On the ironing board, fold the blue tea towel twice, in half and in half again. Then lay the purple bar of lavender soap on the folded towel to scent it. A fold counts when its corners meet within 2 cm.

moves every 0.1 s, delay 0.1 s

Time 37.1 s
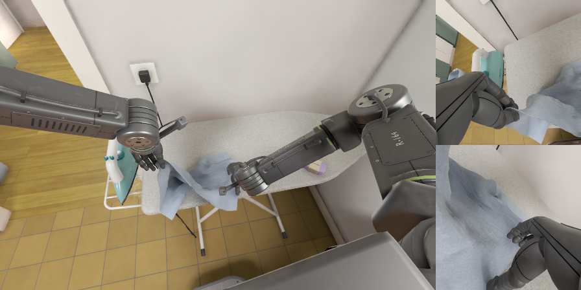C552 R514660336502600496474505596071t512498604i517581605m503582605r490581602l477581590e578569322 L462616325520596480557472423000t513469605i518457606m503462605r490462602l476460592e414523284

R524504522499494500500m496508501e526502486 L493526513505522505500e487532504
R521503519498495500500e519500489 L494523511504519505500e488530502
R517503516498496500500m496506501 L495518509504515504500e490524501
R512504511m496504501 L497512505502510502500
Rm497503501 L499506503
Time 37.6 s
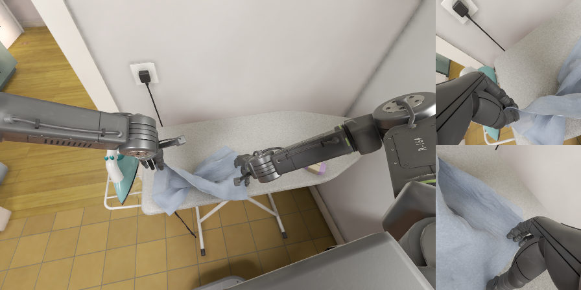C552 R521660344501600496466504594072t512498604i517580605m503585605r490581602l477581590e588569317 L459625330508598481537479409000t513469605i518457606m503462605r490462602l476460592e410534285

Rm497502501
R504504501m497502501
Rm497501501 L501500500
hold
Rm497500500
hold
Rm497499500 L501500500
Rm497498501 L502500501
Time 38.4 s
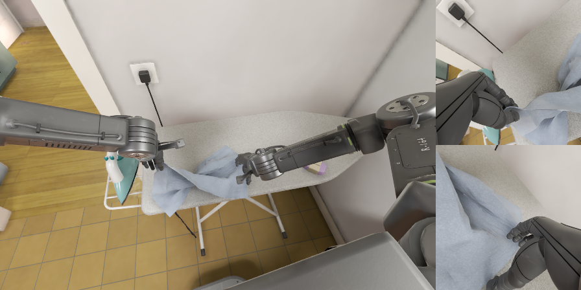C552 R522660345501600496465504594071t512498604i517580605m504584605r490581602l477581590e589569316 L459626330507598481534480408000t513469605i518457606m503462605r490462602l476460592e409536285

hold
Rm497497501
hold
Rm497496502
hold
Rm497495502
R503499497
R502490494498503499500m497495501
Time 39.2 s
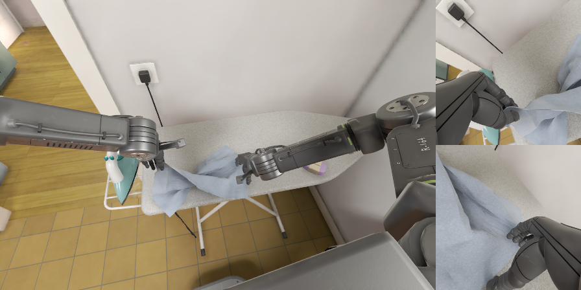C552 R522660345501600496465504594071t512498604i517580605m503583605r490581602l477581590e589569316 L459626331507598481534480408000t513469605i518457606m503462605r490462602l476460592e409537285

R501482486500504499500m497494501 L501500498
R498478476505507501500m500496500 L501500497
R495482465510508502500m501501499 L500501495501500500500
R493491456515510503500m502502499e499522494 L499501494
R492501457517510504500m502503499e492531495 L500502494
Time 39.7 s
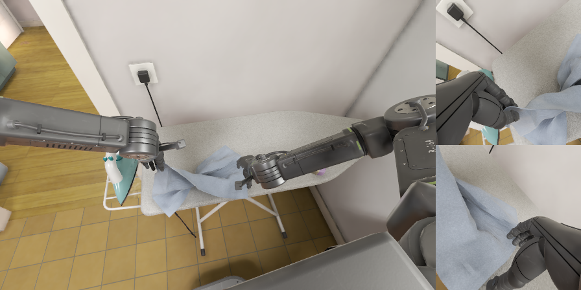C552 R522655337501600501472499596069t512498604i517580605m501579606r489581602l477581590e592568314 L459626330507598481534480408000t513469605i518457606m503462605r490462602l476460592e409536284

R493510464518508505500e489536494 L500502495
R495517475517505505500e491539490 L500503495
R497522485516502505500e494538486 L500503495
R498523491514501504500e497536483 L501503494
R499523494513500503500e498533481 L501502494
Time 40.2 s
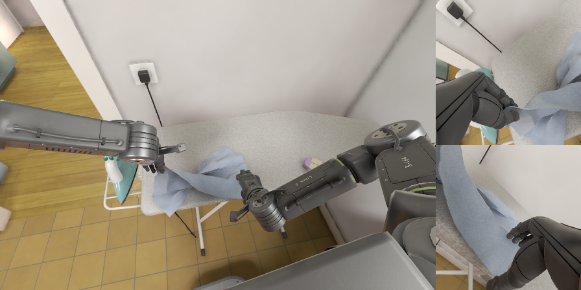C552 R520659327496597523481476595070t512498604i517580605m503581605r489581602l477581590e589581311 L459627328507598482534480408000t513469605i518457606m503462605r490462602l476460592e408537284

R499519495512500502500e500530480 L501502494
R501513494511500502500e504526478 L500502494
R502509492512500503500e509527471 L500502494
R504508489514500503500e512530462 L500502494
R506509488517500503500m500497500e512533455 L501502495
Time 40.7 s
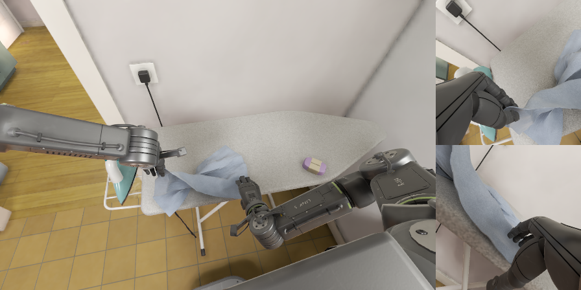C552 R520665326492592539482460590072t512498604i517582605m503584605r489581602l477581590e590593303 L460628326507598482534480408000t513469605i518457606m503462605r490462602l476460592e408538284

R507509486520500503500e510533452 L501502495
R508509485521500504500i500497501m500495501e507531452 L501502495
R507509485521500504500i500496501m500494501e503528453 L501502495
R506508487519499504500e500524458
R505507489516499503500i500495500m500494500e498519466 L500501497
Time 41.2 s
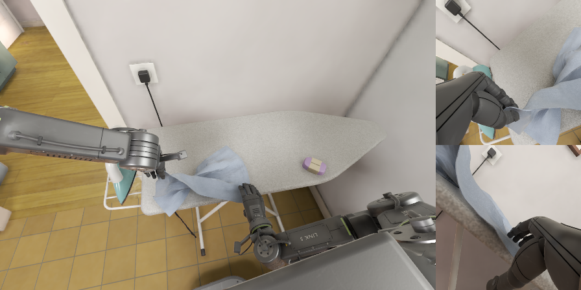C552 R522668322488578561485437576072t512498604i518583605m503583605r489581602l477581590e593605285 L460629325507598482534480408000t513469605i518457606m503462605r490462602l476460592e408538285

R504505492511500502500m500493500e498513476
R502504495506500501500 L500500498
R501502497i500496501 L500500498
Ri500496501m500493500
Ri500495501
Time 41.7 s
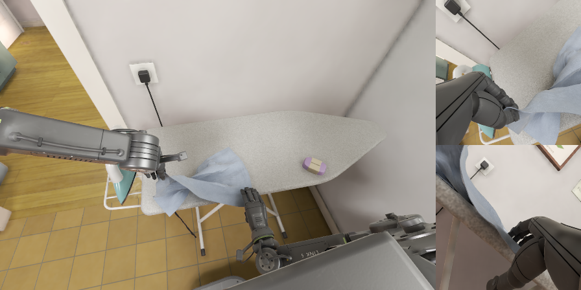C552 R523669320486569571486428568071t512498604i518582605m503582605r489581602l477581590e593610276 L460630325507598482534480408000t513469605i518457606m503462605r490462602l476460592e408539285

hold
Rm500492501
hold
Ri499494501
Rm500491500 L499499498
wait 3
Rm500491500
hold
Ri500495501
R500500500
R499493503m500490499e503498498
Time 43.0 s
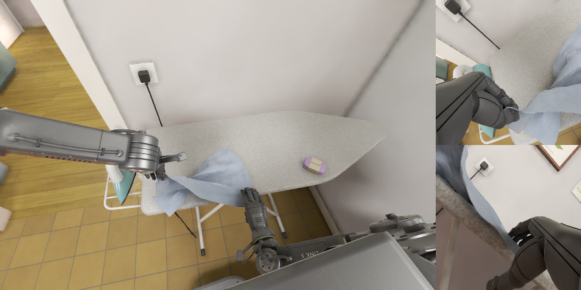C552 R523669320486569571486427567071t512498604i518581605m503582605r489581602l477581590e593610276 L460630324507598482534480408000t513469605i518457606m503462605r490462602l476460592e408538285

R498486508e506496496
R497486515e505498495
R496489519t500504500i500498500m500495500r500497500l500497501e503500495
R497494515t500506500i500498499m500495500r500495500l500495502e501502494
R498496508t500506500i500499499m500495500r500495500l500495502e501502493
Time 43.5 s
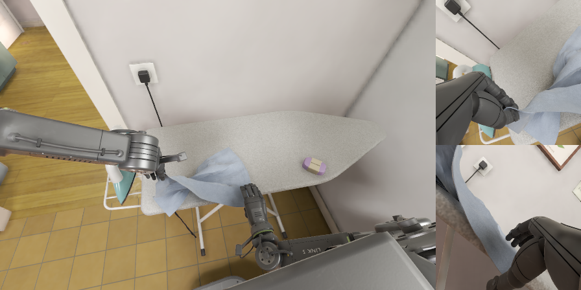C552 R522665324486570570486428568062t512499604i518576606m503572605r489580602l477580590e595610275 L460630324507598482534480408000t513469605i518457606m503462605r490462602l476460592e408539285

R499497501t500506500i500498499m500495500r500495500l500495501e501502491
R499496498t500506500i500495500m500496501r500495500l500495500e501502491
R500497496t500505500i500494500m500496501r500495500e501502491
R500497496t500505500i500494500m500496500r500495500l500497499e501501491
R500497496t500505500i500495500m500495500r500495500l500496500e501501491
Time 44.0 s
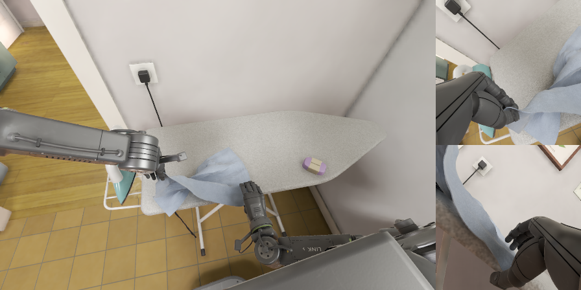C552 R522664326486570570486428568047t513508604i518570605m503564605r490572602l477570592e595610271 L460629324507598482534480408000t513469605i518457606m503462605r490462602l476460592e408538285

R500497496t500505500i500495500m500495500r500495500l500495500e501501491
Rt500504500i500495500m500495500r500495500l500494500e501502491
R500497496t500504500i500495500m500495500r500495500l500495500
R500497497t500504500i500495500m500495500r500495500l500495500e501502491
R500497496t500504500i500495500m500495500r500495500l500495500e501502490
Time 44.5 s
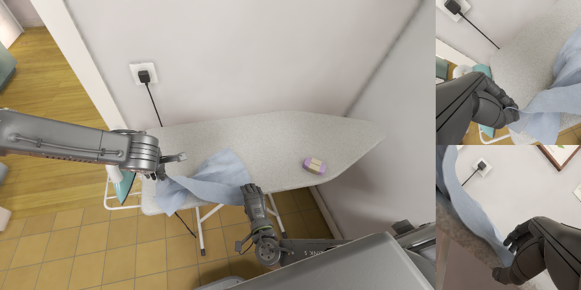C552 R522663325486570570486428568032t513515604i518562605m503557605r490564602l477563592e596611268 L460630324507598482534480408000t513469605i518457606m503462605r490462602l476460592e408539285

R501497497t500504500i500495500m500495500r500495500l500495500
R501498496t500504500i500495500m500495500r500495500l500495500
R501497497t500504500i500495500m500495500r500495500l500495500
R500498496t500505500i500495500m500495500r500495500l500495500
R500497496t500505500i500495500m500494500r500495500l500495500
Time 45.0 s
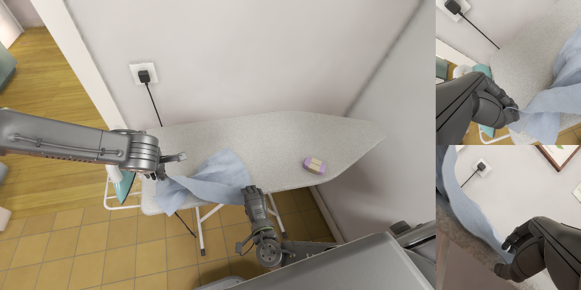C552 R522662324486570570486428568019t513521604i518554605m503549605r490556602l477555592e597611265 L460630324507598482534480408000t513469605i518457606m503462605r490462602l476460592e408538285

R500497496t500505500i500495500m500494500r500495500l500495500e501501494
R500497496t500505500i500495500m500494500r500495500l500495500e501501491
R500497496t500505500i500495500m500493499r500495500l500495500e500501490
Rt500505500i500495500r500495500l500495500e500501492
R501498497t500505500i500494500r500495500l500495500
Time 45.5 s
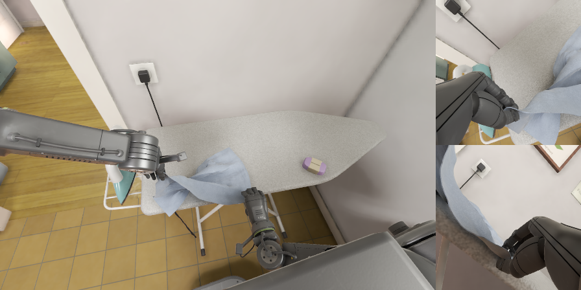C552 R522661323486570570486428568005t513528605i518547606m503543607r490549602l477547592e597611263 L460629324507598482534480408000t513469605i518457606m503462605r490462602l476460592e408538285

R501497497t500505500i500494499r500495500l500495500
R500497496t500506500i500495499r500495500l501496500
R500497497t500507500i500495499r500495500
Rt500507499i500497499r500496500
Rt500511496i499494498m501496498
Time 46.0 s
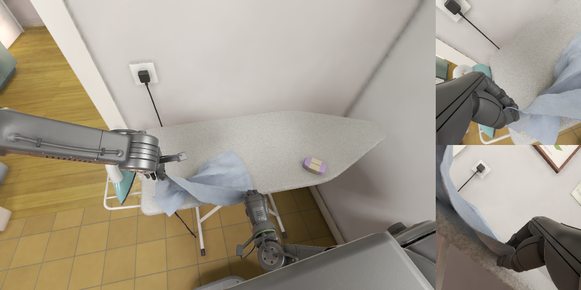C552 R523661322486570570486428568000t513530606i518542606m503540606r489542602l477541592e598611261 L460630324507598482534480408000t513469605i518457606m503462605r490462602l476460592e408538285

Rt501516493i498491496m501495497
Rt502520492i498489496m501494497
hold
hold
hold
hold
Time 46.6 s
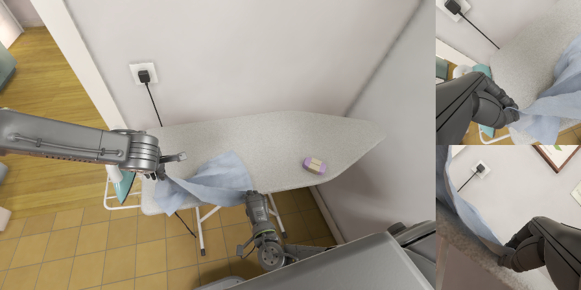C552 R523660322486570570486428568000t512531605i516542605m503539606r489540603l477540592e598611261 L460630324507598482534480408000t513469605i518457606m503462605r490462602l476460592e408538285

R499500499
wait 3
R500492506495500500500 L498498504
R500484512490500501500 L495496510499500500500e495505498
R501475519485500501500 L492493519e493508497
R501471522483500501500 L489491526498500500500
R502467525485500500500 L487485531498500499500
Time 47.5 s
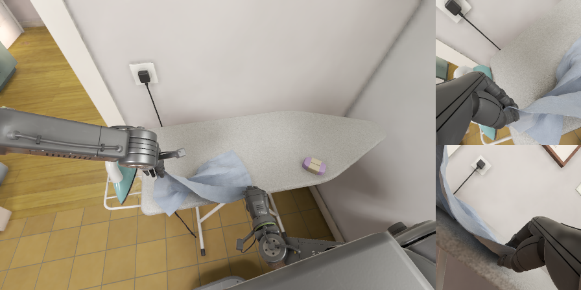C552 R523657325486575565487434574000t512531605i516542605m503539606r489540603l477540592e600609264 L459629327507598481534480408000t513469605i518457606m503462605r490462602l476460592e407540284

R503464528488499500500 L486479532497500499500
R505460533491499499500 L487471529
R507455539494499497500 L488465525498501499500
R505450543496500496500e506477535 L490460520498501499500
R501447544497500496500e501479537 L491457515497501499500
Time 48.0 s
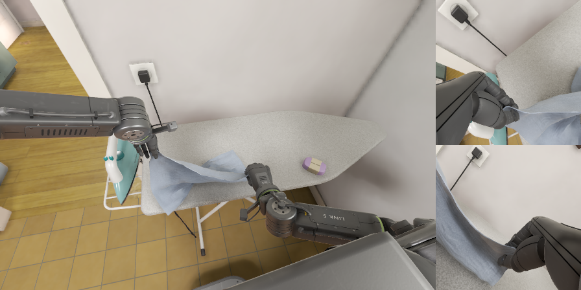C552 R524644336486585551486447584000t512531605i516542605m503539606r489540603l477540592e605601273 L454621339508597478533476409000t513469605i518457606m503462605r490462602l476460592e406538283

R497446544497499496500 L493458509
R496446543498497496500 L494462503497500498500e499482494
R495447543498494496500 L496469497496497498500
R494448542499492496500 L497476492495493497500
R491449542499491496500 L499482487494490497500
